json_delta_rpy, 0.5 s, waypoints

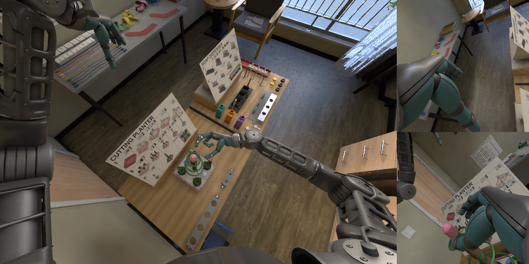R 372 -54 347, -50 85 -15, 85 52 9, 51, tips 16 14 124, 24 80 125, 6 80 125, -10 41 65. L 679 185 600, 0 0 -100, -98 18 0, 96, tips 15 12 123, 21 -106 124, 4 -106 125, -13 -107 122. Base. Head -10 66. Camera 219 -10 894, 40 -7 -91, -17 -99 0

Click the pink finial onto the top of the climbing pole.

{"right": {"position": {"x": 43.7, "y": -73.0, "z": 32.8}, "rotation": {"roll": 0.0, "pitch": 0.0, "yaw": 0.1}, "thumb": {"thumb_x": -0.3, "thumb_y": 0.1, "thumb_z": 0.0}, "index": {"index_x": 0.0, "index_y": 0.3, "index_z": -0.5}, "middle": {"middle_x": 0.2, "middle_y": -0.5, "middle_z": -0.3}, "ring": {"ring_x": 0.0, "ring_y": 0.0, "ring_z": 1.2}}, "left": {"position": {"x": 0.4, "y": -0.3, "z": 0.1}}, "base": {"forward": -0.1, "left": 0.0, "turn_left": 0.0}, "head": {"pan": 0.2, "tilt": -0.1}}
